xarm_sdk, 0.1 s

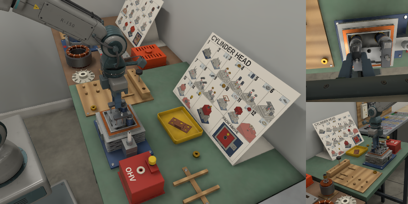R 452 -70 931, 0 0 -100, -19 -98 0, 17. Base. Camera 188 -606 1454, 46 59 -66, 81 -58 5
arm.set_servo_cartesian([451.9, -70.3, 930.5, -179.9, -0.2, -11.2])
arm.set_gripper_position(130)
base.move(0.0, 0.0, 0.0)

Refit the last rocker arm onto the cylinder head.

arm.set_servo_cartesian([451.9, -70.2, 924.4, -179.8, -0.2, -11.2])
arm.set_gripper_position(61)
base.move(-0.1, 0.0, 0.0)
